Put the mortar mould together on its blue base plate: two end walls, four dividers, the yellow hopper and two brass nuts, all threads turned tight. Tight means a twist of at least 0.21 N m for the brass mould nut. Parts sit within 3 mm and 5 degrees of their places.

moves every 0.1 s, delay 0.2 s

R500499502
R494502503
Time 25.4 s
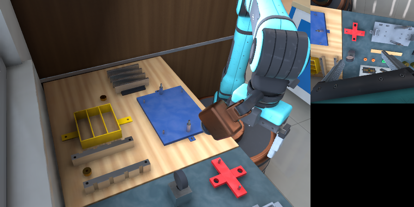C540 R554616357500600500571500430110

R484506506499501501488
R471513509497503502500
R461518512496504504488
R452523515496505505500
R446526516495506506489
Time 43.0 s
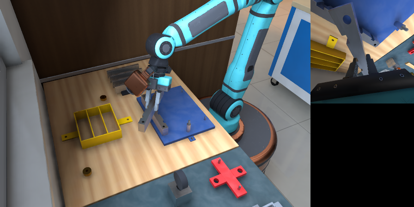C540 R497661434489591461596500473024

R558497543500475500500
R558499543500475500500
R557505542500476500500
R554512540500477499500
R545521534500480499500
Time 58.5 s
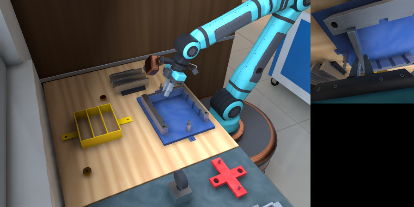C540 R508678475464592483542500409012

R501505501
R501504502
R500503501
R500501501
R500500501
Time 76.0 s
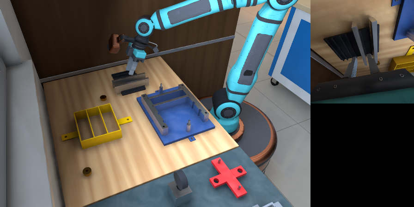C540 R465671509465592484541500409031

R497525497
R497523498501500501500
R498517498
R500510499
R501504500500500500500
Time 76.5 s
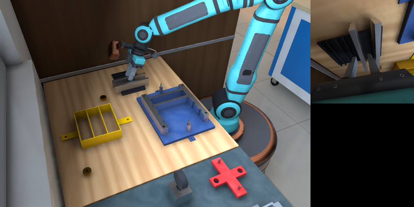C540 R464680508465592484541500409031

R501500500
hold
hold
R501499500500500500469
hold
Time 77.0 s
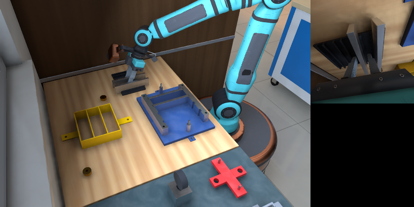C540 R464683508465592484541500409031

hold
hold
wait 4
R501487500
R501474500
R504457497
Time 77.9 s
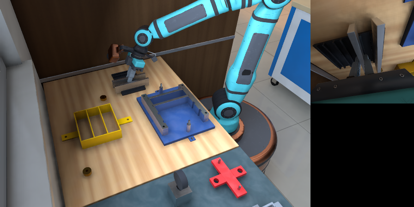C540 R464683508465592484541500409012

R510446492
R520447480
R531454469499500502500
R540467459
R546477454
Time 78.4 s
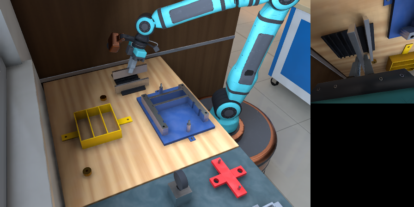C540 R469664503465592485541501409012

R548487451
R549492450499499501500
R549496449
R549497450
R548498450499500501500
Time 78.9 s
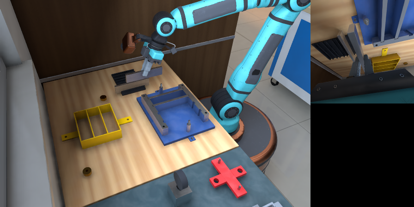C540 R486659485463592484541501409012

R547499451498500501500
R546501452
R545504454498499501500
R542509458
R538514462
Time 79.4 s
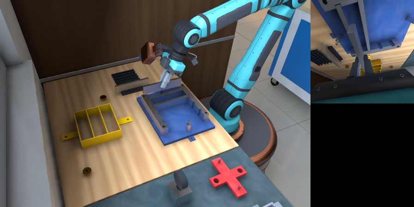C540 R507660463461591484541501409012

R529519471
R519522481
R510517490
R505510496
hold
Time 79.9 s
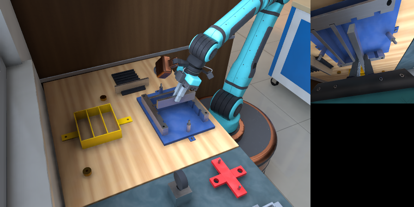C540 R518667451461590483542500409012

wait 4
R500498501500500501500
R500499501
R500501502
R500503502
R501504502
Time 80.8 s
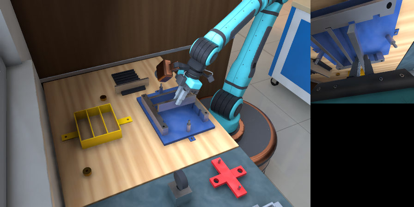C540 R519669451461590483542501409012

R502504502
R503503501
R502503501
R501503501
R501504501500500499500
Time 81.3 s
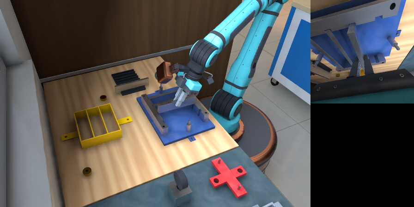C540 R519672452461590483542501409012

R500504500
R500504500501500498500
R500504500501500498500
R500505500501500498500
R500505500
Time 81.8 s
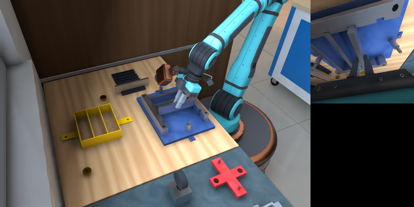C540 R519674452462591483542500409012

R500505501
R501504501
R501504501
R501504501
R501504501
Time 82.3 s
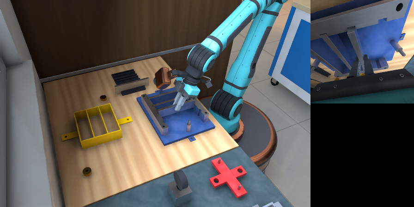C540 R518677452464592484542500409012

R501504501
R501504500
R501504500500500500500
R501503500
R501502501
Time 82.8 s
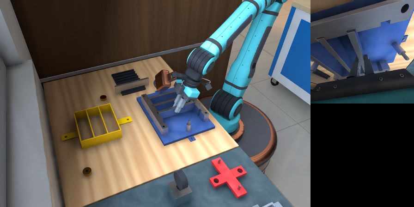C540 R519680452464592484542500409012

hold
hold
R501497501500500500500
hold
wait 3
R500499500500500500513
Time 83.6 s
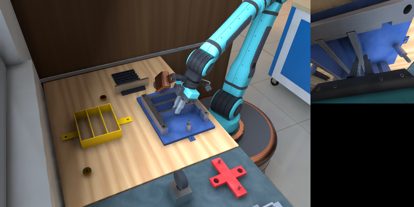C540 R519681452465592484542500409012

hold
hold
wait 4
R503489502
R504478503499500501500
R502464509
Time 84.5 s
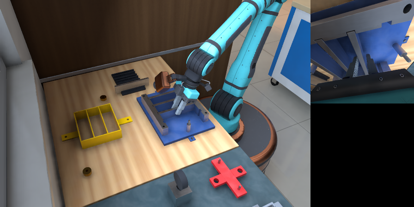C540 R519681451465592484542500409025

R497457516500500501503
R484460527
R471467536
R461478543
R456487546
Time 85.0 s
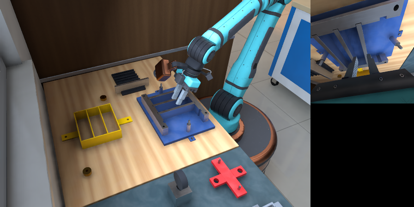C540 R518668456464592484542500409028

R453493547500501500500
R451497548500501500503
R450499548
R449501548
R450504548
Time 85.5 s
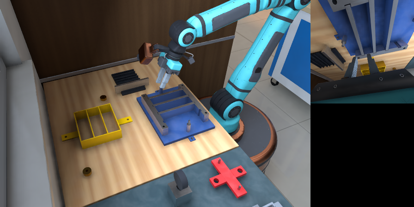C540 R498662476465592483542499409031

R450507547
R454512543
R460516536
R470520525
R480521515
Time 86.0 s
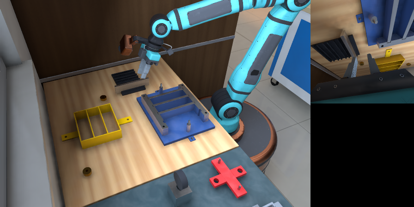C540 R479664492465592483542499409031

R490516507
R496508503
hold
hold
hold
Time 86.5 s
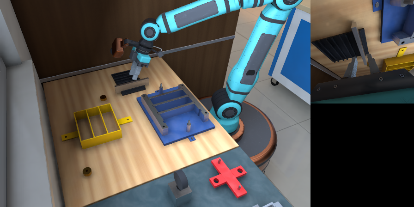C540 R470671499464592483541500409031

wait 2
R499508499
R498517498501500500500
R496524498
R496526498
R497522498
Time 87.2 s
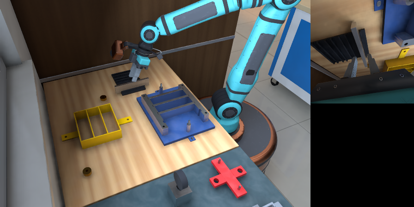C540 R469676498464592484541501409031

R498517498
R499510499
hold
hold
hold
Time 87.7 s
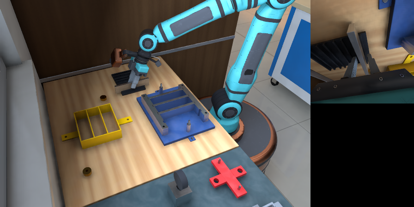C540 R468683498464592484541501409031

R501499500500500500469
hold
hold
hold
hold
hold
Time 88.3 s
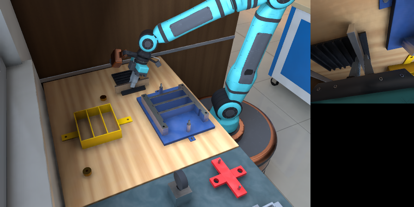C540 R468683498464592484541501409012

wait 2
R501486500
R501473500
R504456497
R510446491
R521447479
R531454468500500501500
R541467458499500502500
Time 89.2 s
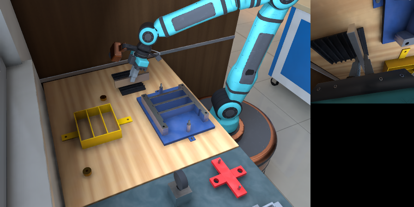C540 R470670496465592485541501409012

R546477452
R548487449
R549493448
R549496448499499501500
R550497449
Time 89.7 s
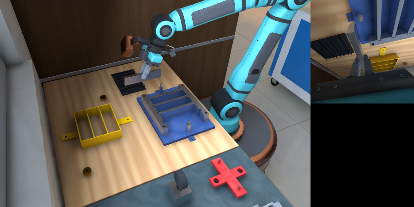C540 R487659478463592485541501409012

R549498450
R548499450498500501500
R547502450
R547504451
R544510455
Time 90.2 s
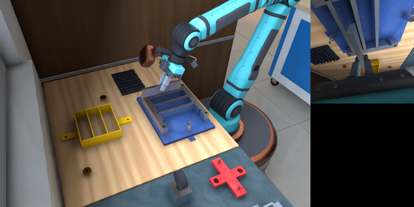C540 R505659459462591484541502409012

R539515460499499500500
R529520470
R518522481
R510517491
hold
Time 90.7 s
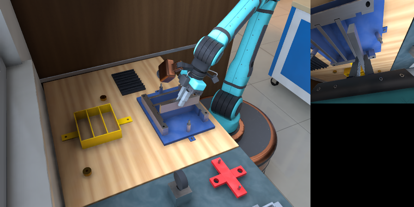C540 R522665441461590483541501409012

hold
hold
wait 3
R501498501
R500500502499500501500
R500502503
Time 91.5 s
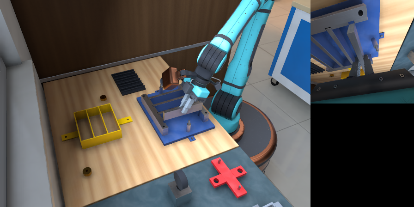C540 R524669439461591483541501409012

R500503503
R501504502
R502503501
R503503501
R502503501
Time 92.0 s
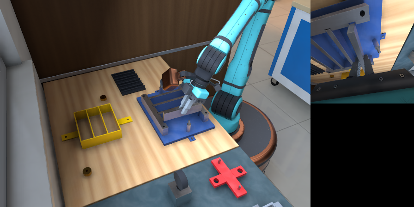C540 R524671440461590482541500409012

R502503501
R501504501500500499500
R500504501500500498500
R500505501501500498500
R500505500501500498500
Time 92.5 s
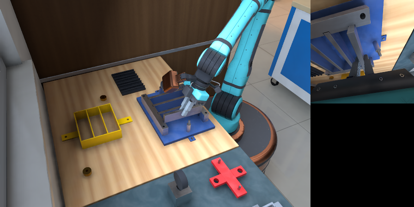C540 R524674440461591482542500409012

R500504500
R501504501501500499500
R501504501
R501504501
R501504501
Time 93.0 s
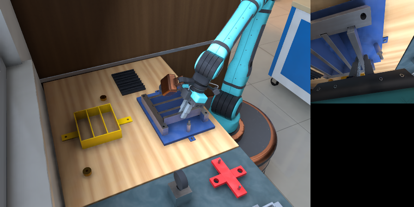C540 R524677440464592484542500409012

R501504501
R501504501
R501504501
R501504501
R501504501
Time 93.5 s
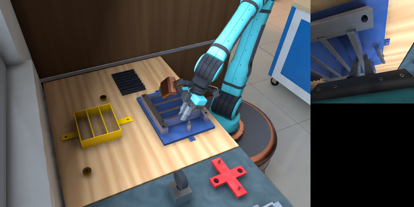C540 R524680440464592484542500409012

R501503501
R501502501
hold
hold
R501497501
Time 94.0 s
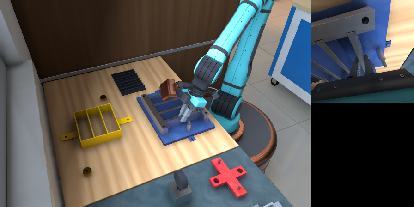C540 R524682440464592484542500409012

R501497501500500500500
hold
hold
R501497501500500500513
R500499500
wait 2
R501500501
hold
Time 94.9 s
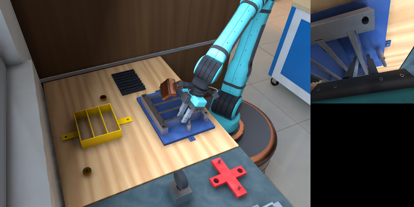C540 R524681440464592484542500409025

hold
hold
R501497500
R502489501
R503478502499501500504
R498464503499506500500
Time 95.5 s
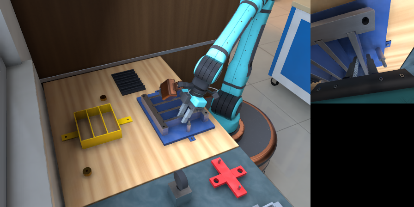C540 R524681440464592484542500409025

R488456502500511501510
R470460500500519501500
R452469498500525500511
R440481496500530500500
R434489495501533500509
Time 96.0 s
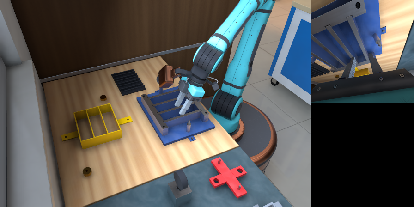C540 R519667440462592488529500404049

R434495494501534501500
R435498495501534501510
R437499495501534501500
R438500495501534501507
R438500495501535501500
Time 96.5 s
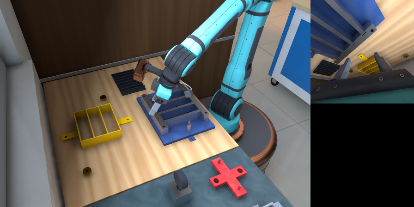C540 R493663438461592507482500402069

R439500495501535501500
R438500495501535501500
R438501495501534501500
R437504495501533501500
R438508495501532501500
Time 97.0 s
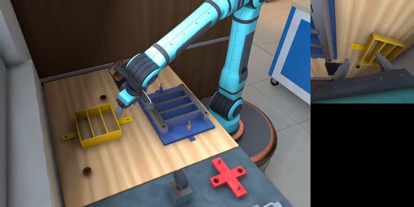C540 R467663435469592526437501422076

R443514497500528501500
R452518499500524501500
R467521501500517500500
R481521503501511500500
R492515503
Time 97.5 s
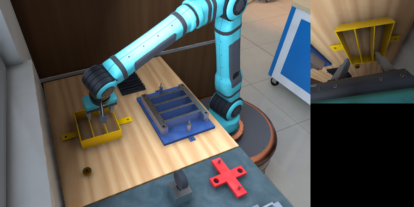C540 R442669433483591537410500457076

R498508502
hold
hold
hold
hold
hold
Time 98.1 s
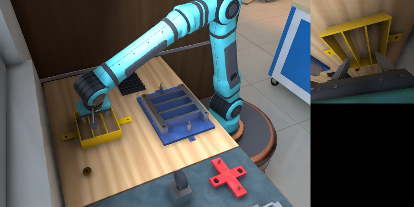C540 R439674433485591538408501461076

R500507501
R500515503
R499523504499500501500
R499524504
R499521504
R500517503
R500510502
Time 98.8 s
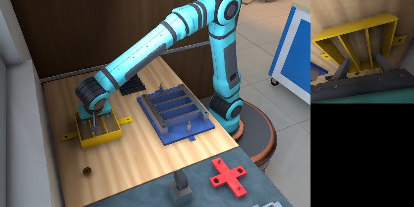C540 R439680434484591538408500461076

hold
hold
hold
R501498500500500500460
R501498500500500500460
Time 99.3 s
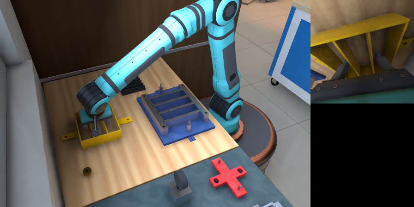C540 R438685435484591538408500461076

R501498500500500500460
R501499501500500500460
R501499501500500500490
R501499501500500500490
R501499500500500500490
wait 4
R501486501500498500500
R503473501500495500500
R510456503500488500500
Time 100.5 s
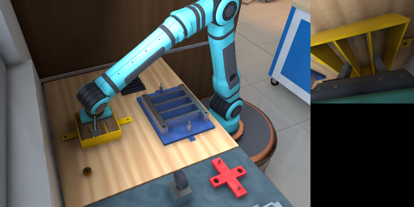C540 R438685435484591538408500461056

R520446505500481501500
R534446509500474501500
R547453513500470501500
R556465516500467501500
R561475517500466500500
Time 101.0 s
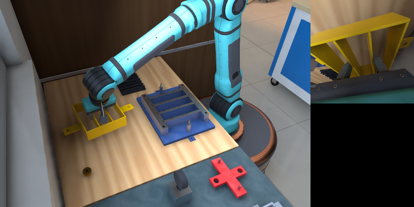C540 R445668437475591533420500440056

R562483517500465500500
R562487517500465500500
R563489516500465500500
R563490517500465500500
R564490517500465500500
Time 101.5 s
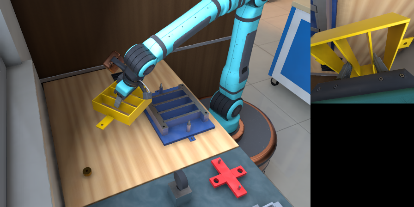C540 R470659444462591517459500409056

R565491518500465500500
R568493518499465500500
R568497518499466500500
R564503517499470500500
R556509515500475500500
